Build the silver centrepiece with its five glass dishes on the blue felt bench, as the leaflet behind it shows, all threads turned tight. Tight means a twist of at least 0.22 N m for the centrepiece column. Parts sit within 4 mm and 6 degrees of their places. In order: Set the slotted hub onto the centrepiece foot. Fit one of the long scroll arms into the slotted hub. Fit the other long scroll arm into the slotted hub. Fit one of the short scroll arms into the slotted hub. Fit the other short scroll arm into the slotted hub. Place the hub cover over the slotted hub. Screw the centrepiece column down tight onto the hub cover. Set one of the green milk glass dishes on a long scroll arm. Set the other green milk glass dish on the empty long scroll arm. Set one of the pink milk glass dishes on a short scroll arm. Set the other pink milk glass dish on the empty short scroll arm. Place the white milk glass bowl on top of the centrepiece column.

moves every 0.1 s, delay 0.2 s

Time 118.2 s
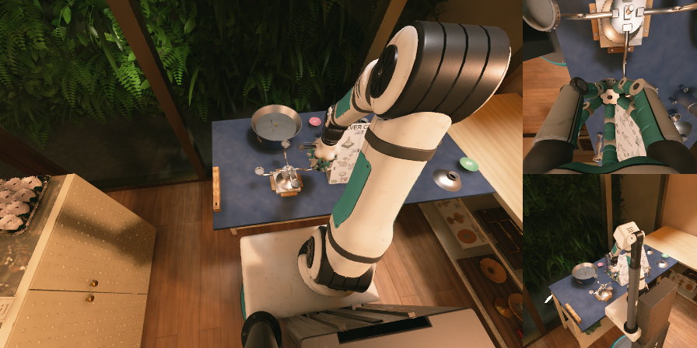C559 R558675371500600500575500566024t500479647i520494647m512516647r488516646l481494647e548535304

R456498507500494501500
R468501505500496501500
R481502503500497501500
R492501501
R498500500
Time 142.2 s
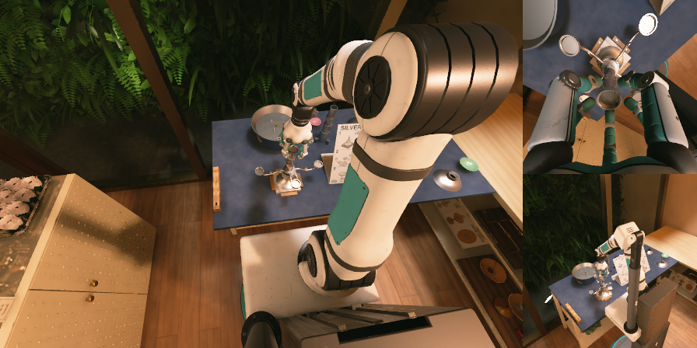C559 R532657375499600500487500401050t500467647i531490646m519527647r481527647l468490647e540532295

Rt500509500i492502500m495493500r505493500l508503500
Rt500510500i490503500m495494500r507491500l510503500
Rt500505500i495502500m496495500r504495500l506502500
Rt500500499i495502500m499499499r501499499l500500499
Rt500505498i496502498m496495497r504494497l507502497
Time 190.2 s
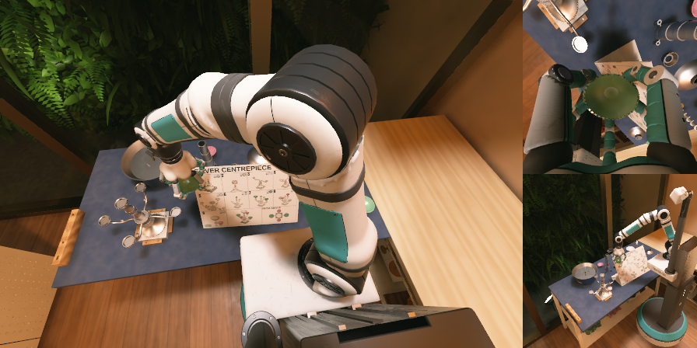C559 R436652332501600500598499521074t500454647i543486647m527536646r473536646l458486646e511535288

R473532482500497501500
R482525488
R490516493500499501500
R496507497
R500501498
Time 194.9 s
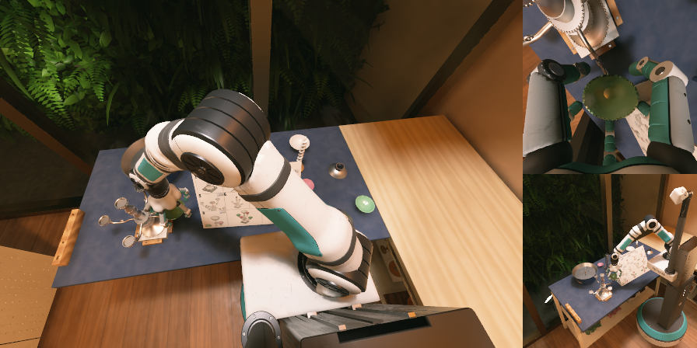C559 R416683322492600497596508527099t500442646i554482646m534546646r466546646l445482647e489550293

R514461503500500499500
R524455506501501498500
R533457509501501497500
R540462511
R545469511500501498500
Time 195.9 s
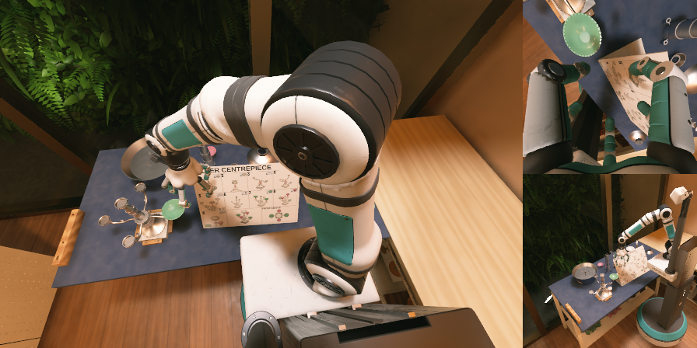C559 R445652330497600499597504524099t500442646i555482646m534546646r466547646l445482647e518532285

R556493511500502498500
R556496510500502499500
R556497509
R556498509500501499500
R557498509500502499500
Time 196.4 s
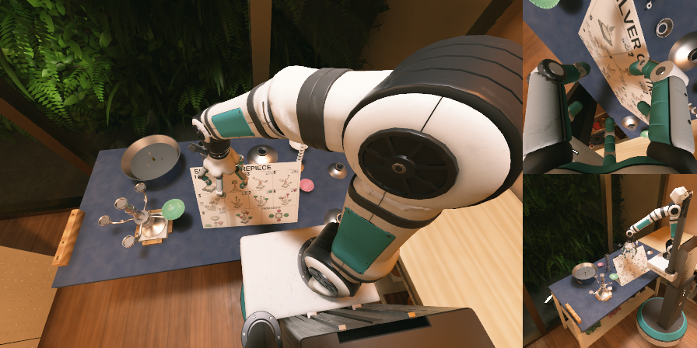C559 R474648336499600500598501521099t500442646i555482646m534546646r466547646l445482647e534528277

R557499508
R557499507501501499500
R557499507501502499500
R557499507500502499500
R558500506500502499500
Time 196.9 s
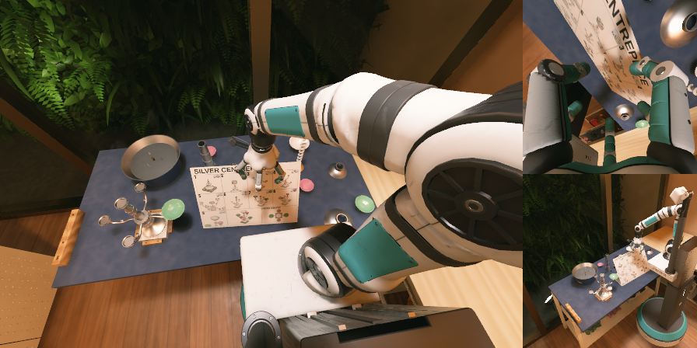C559 R503647341499600500598501518099t500442646i555482646m534546646r466547646l445482647e543528266

R558500505
R557501505500501499500
R557503504500502499500
R556508504
R555515503500501498500
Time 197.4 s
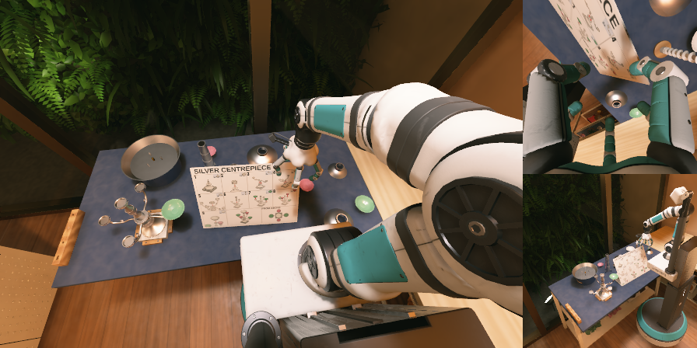C559 R533647344498600500599502515099t500442646i555482646m534546646r466547646l445482647e543528260

R552523502500501498500
R549530502500502499500
R546534501
R545536501500501499500
R544536500
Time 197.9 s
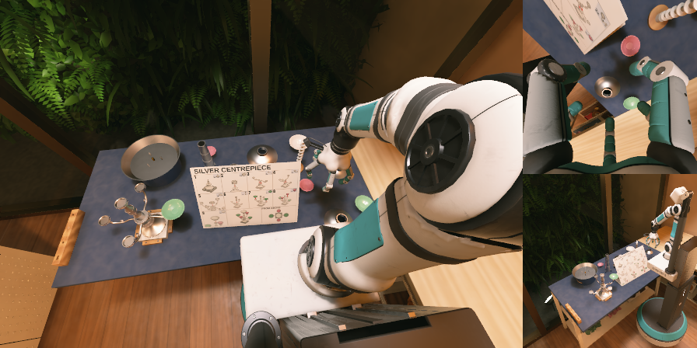C559 R560656345498600500599502512099t500442646i555482646m534546646r466547646l445482647e543528271

R544537499501501498500
R544537499501501498500
R544537499500502499500
R544536499
R544536498500501499500
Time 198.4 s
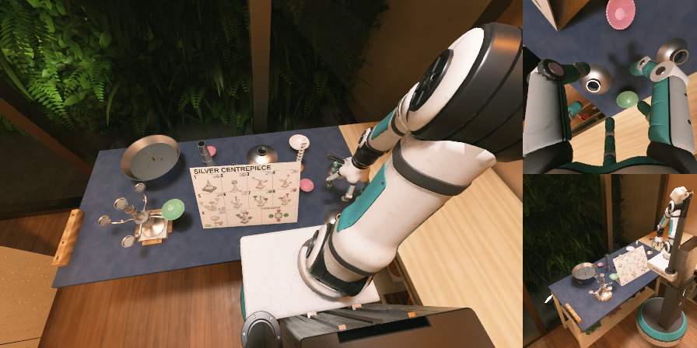C559 R583675345499600500599501510099t500442646i555482646m534546646r466547646l445482647e554531291

R544537497501501499500
R544537496501501499500
R541537496500501499500
R537537497500501499500
R529532498
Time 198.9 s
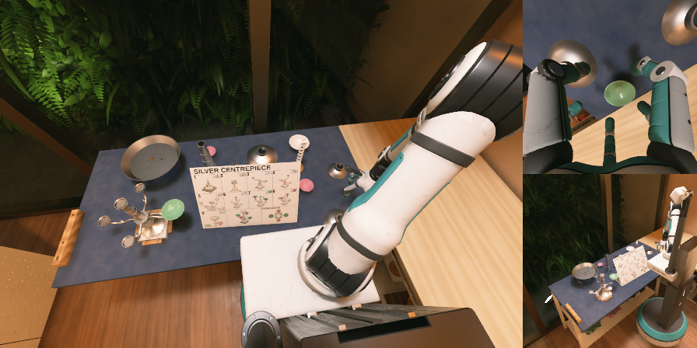C559 R606695344499600500600501508099t500442646i555482646m534546646r466547646l445482647e574543306

R518522498
R509512498
hold
hold
hold
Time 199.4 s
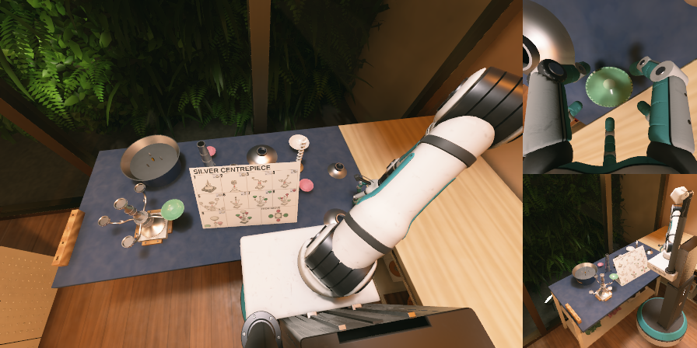C559 R619709343499600500600501507099t500442646i555482646m534546646r466547646l445482647e587554312

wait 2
R499500500
R498500500
hold
R499499499
hold
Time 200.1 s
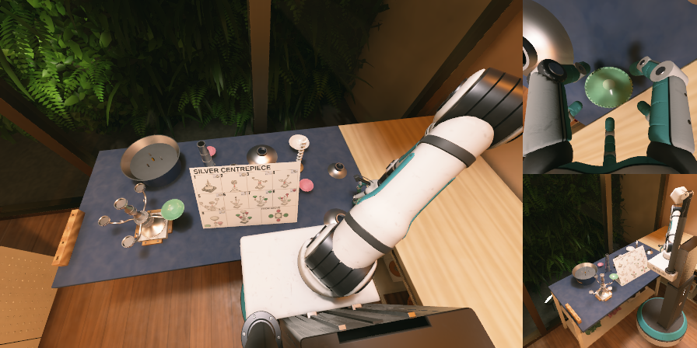C559 R619709343499600500600501507099t500442646i555482646m534546646r466547646l445482647e587555313

R500500499
R500504498500501500500
R500508498
R500508498
R499507499
R499507499
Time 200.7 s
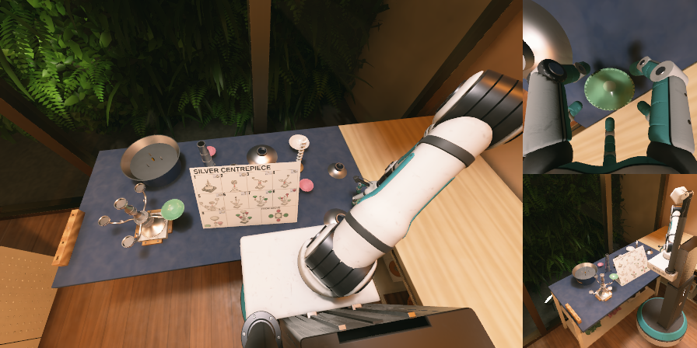C559 R619712343499600500600501506099t500442646i555482646m534546646r466547646l445482647e588556313

R500507499
R500504499
hold
hold
Rt500504500i497501500m498497500r502497500l503501500
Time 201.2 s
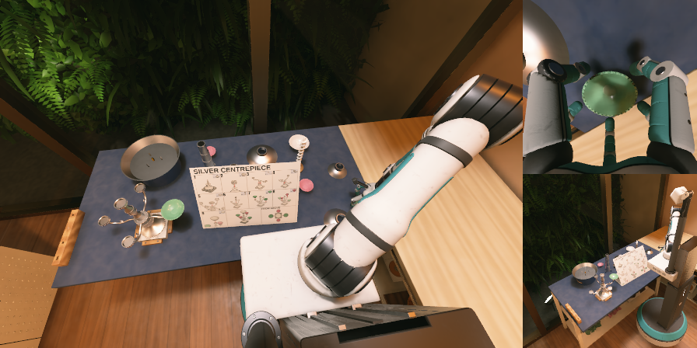C559 R619715342499600500600501506099t500442646i555482646m534546646r466547646l445482647e590559315

Rt500507500i493502500m496494500r504494500l507502500
Rt500510500i490503500m494492500r506492500l510503500
Rt500503500i497501500m499498500r501498500l503501500
Rt500503500i495502500m497496500r503496500l505501500
Rt500503500i495502500m497496500r503496500l505501500
R499498499
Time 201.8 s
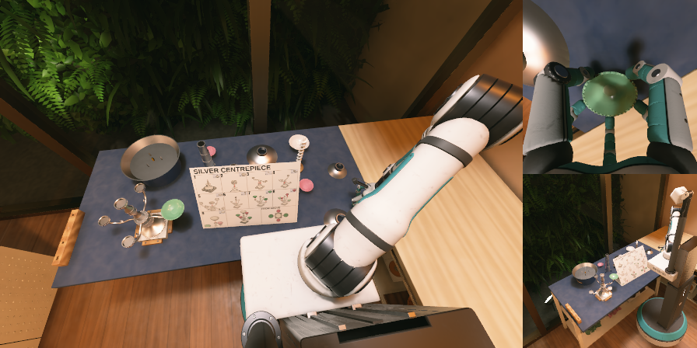C559 R619715342499600500600501506085t500450646i548484646m530540646r470541646l452485647e590558315

R499495499t500504499i496501499m497496499r503496499l504501499
R500491500t500504500i496501499l504501499
R500486500t500503500
R500481499
R499475499m498497500
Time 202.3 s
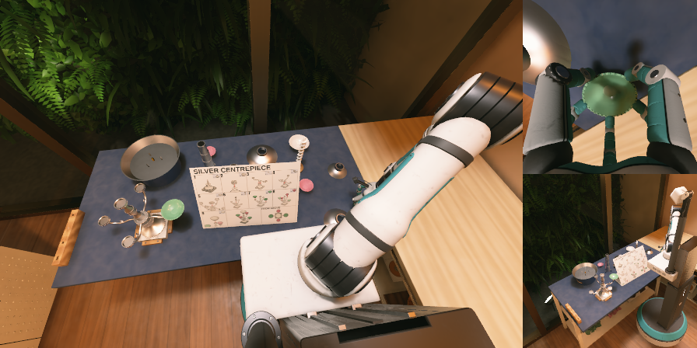C559 R619713342499600500600501506078t500452646i545486646m527538646r473538646l455485646e589557314

R499478499r502498500
R499488499
hold
hold
hold
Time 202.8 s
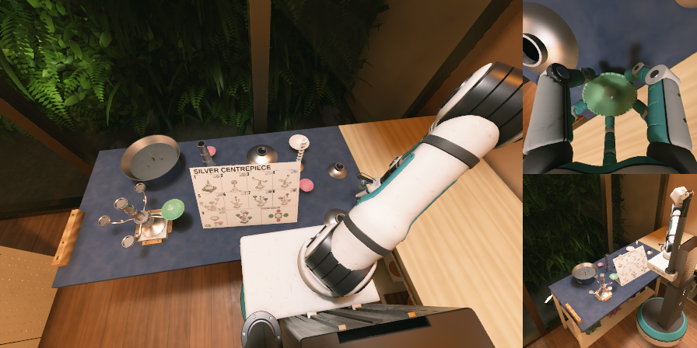C559 R619704342499600500600501506078t500452647i545486646m528538646r473538646l455485646e585551310

hold
R492493500
R482485501
R470476502
R460469502
R455466502
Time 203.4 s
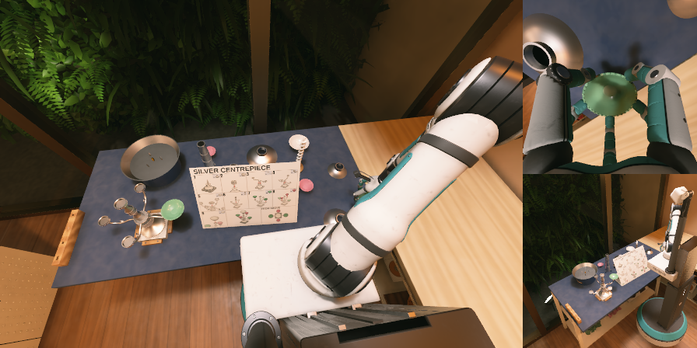C559 R614700343500600500600500506078t500452647i545486646m528538646r473538646l455485646e582548309

R455465501500499500500
R455466501
R455466501
R456465500
R456465500500499501500
